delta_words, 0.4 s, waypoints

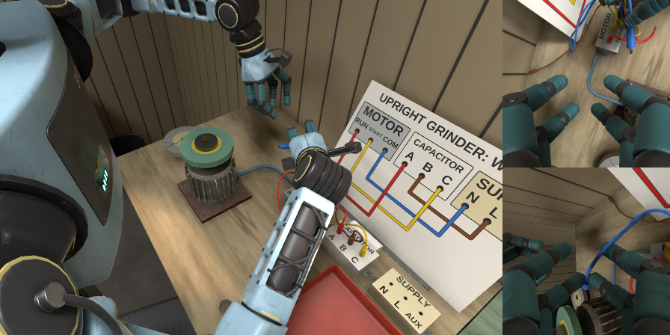R 105 452 510, 3 46 89, 27 85 -45, 30, tips 19 -23 131, 19 23 131, -19 9 128, -19 -8 128. L 45 424 610, 34 93 -15, -61 10 -78, 37, tips 19 26 131, 19 -27 131, -19 -16 132, -19 14 132. Base. Camera 1453, -1 72 70, 100 2 0

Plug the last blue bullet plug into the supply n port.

R right 52 up 14 near 59 tipnear 10 cw 7 tipright 30 close 1t500500500i500500500m500486492r500514492 L right 37 down 33 away 30 tipaway 12 cw 25 tipleft 5 close 3t500500500i500502500m500491499r500512499 B500500500
